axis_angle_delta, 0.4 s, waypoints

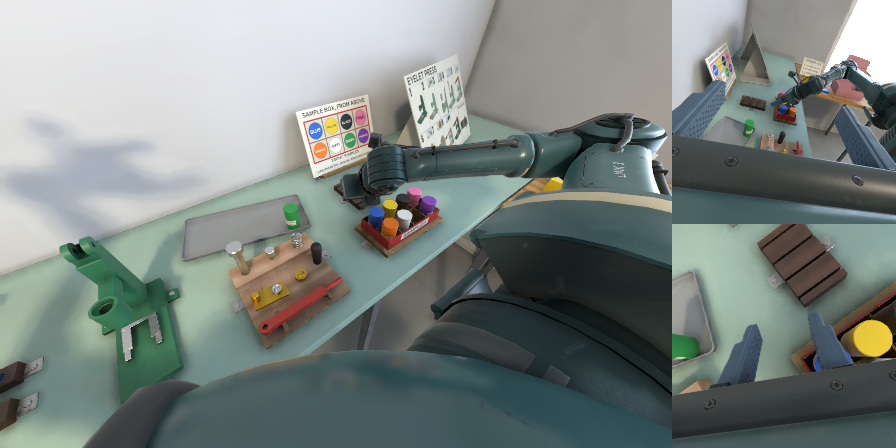R 441 -372 106, 59 -27 -76, -41 -91 0, 47. L 500 149 431, -2 -100 -7, -100 2 7, 110. Base. Head -36 45. Camera 95 -48 468, 57 -42 -70, -59 -81 0

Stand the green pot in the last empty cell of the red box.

right position: 8.3 13.2 -0.1; rotation: 0.37 0.76 0.54 8.1
left position: 0.0 0.0 0.0
base: 0.0 0.0 0.0
